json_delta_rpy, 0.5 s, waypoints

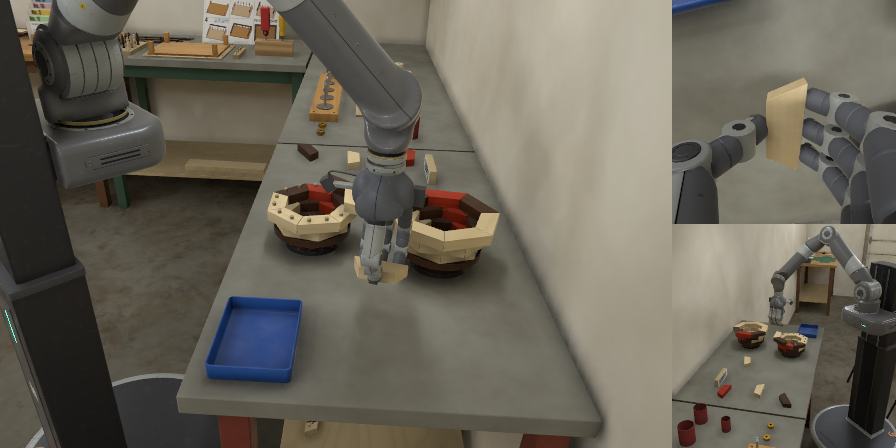R 319 -487 107, 0 0 -100, 86 51 0, 28, tips 0 -26 175, 30 25 178, 0 25 178, -30 25 178. Base. Camera -254 -986 610, 60 63 -49, 74 -67 3

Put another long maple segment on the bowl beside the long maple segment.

{"arm": {"position": {"x": 21.8, "y": 58.3, "z": 25.2}, "rotation": {"roll": 0.2, "pitch": 0.1, "yaw": -42.8}, "grip": 0.09, "thumb": {"thumb_x": 0.0, "thumb_y": 27.4, "thumb_z": -11.7}, "index": {"index_x": 0.0, "index_y": -14.8, "index_z": -4.9}, "middle": {"middle_x": 0.0, "middle_y": -14.9, "middle_z": -4.9}, "ring": {"ring_x": 0.0, "ring_y": -14.8, "ring_z": -4.9}}, "base": {"forward": 0.0, "left": 0.0, "turn_left": -0.1}}
